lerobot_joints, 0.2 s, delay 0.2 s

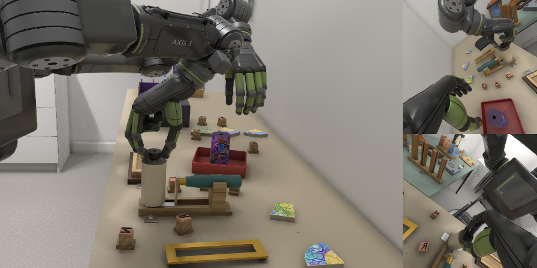R joints 109 1 -106 62 137 -115 -139, 429 -20 118, 1 0 -100, -94 -35 0, 20, tips 16 30 124, 24 64 125, 6 65 125, -10 40 66, -22 39 59. L joints 85 44 -56 80 98 -87 -27, 542 207 166, -1 0 -100, -44 90 0, 64, tips 15 -7 124, 21 -86 126, 4 -86 125, -13 -87 121, -28 -89 109. Torso joints 275. Base. Camera 615 -640 358, -16 94 -30, 98 19 6
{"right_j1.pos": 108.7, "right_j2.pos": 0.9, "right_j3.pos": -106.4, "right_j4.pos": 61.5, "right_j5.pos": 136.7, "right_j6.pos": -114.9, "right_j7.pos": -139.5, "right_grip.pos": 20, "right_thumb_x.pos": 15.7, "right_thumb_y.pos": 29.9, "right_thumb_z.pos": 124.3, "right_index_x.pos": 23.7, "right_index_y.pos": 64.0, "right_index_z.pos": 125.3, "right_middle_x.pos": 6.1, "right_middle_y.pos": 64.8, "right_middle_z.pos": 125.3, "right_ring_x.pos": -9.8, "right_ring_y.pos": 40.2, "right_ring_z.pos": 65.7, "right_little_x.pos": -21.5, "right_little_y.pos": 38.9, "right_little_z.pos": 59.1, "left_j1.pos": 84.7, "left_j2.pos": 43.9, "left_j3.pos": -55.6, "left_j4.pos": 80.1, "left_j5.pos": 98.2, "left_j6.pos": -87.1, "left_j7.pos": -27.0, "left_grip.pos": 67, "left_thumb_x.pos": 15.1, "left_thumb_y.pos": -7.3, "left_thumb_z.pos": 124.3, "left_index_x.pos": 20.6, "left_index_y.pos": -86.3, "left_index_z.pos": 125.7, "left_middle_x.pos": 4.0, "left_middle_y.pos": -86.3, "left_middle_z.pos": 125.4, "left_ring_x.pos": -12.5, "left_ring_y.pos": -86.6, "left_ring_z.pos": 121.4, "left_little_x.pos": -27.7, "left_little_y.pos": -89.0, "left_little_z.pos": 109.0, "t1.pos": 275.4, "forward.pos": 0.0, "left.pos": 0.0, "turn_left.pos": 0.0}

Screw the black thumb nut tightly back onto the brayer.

{"right_j1.pos": 108.8, "right_j2.pos": 6.9, "right_j3.pos": -107.3, "right_j4.pos": 64.2, "right_j5.pos": 144.8, "right_j6.pos": -104.9, "right_j7.pos": -119.1, "right_grip.pos": 2, "right_thumb_x.pos": 17.9, "right_thumb_y.pos": 56.7, "right_thumb_z.pos": 113.8, "right_index_x.pos": 21.8, "right_index_y.pos": 49.9, "right_index_z.pos": 120.7, "right_middle_x.pos": 5.4, "right_middle_y.pos": 49.6, "right_middle_z.pos": 119.0, "right_ring_x.pos": -9.7, "right_ring_y.pos": 40.2, "right_ring_z.pos": 60.5, "right_little_x.pos": -20.4, "right_little_y.pos": 40.3, "right_little_z.pos": 54.8, "left_j1.pos": 84.7, "left_j2.pos": 43.8, "left_j3.pos": -55.6, "left_j4.pos": 80.2, "left_j5.pos": 98.2, "left_j6.pos": -87.0, "left_j7.pos": -26.9, "left_grip.pos": 67, "left_thumb_x.pos": 15.2, "left_thumb_y.pos": -7.1, "left_thumb_z.pos": 124.4, "left_index_x.pos": 20.6, "left_index_y.pos": -86.1, "left_index_z.pos": 125.8, "left_middle_x.pos": 4.0, "left_middle_y.pos": -86.7, "left_middle_z.pos": 125.5, "left_ring_x.pos": -12.5, "left_ring_y.pos": -86.3, "left_ring_z.pos": 121.3, "left_little_x.pos": -28.2, "left_little_y.pos": -88.4, "left_little_z.pos": 109.3, "t1.pos": 275.6, "forward.pos": -0.1, "left.pos": 0.1, "turn_left.pos": 0.0}
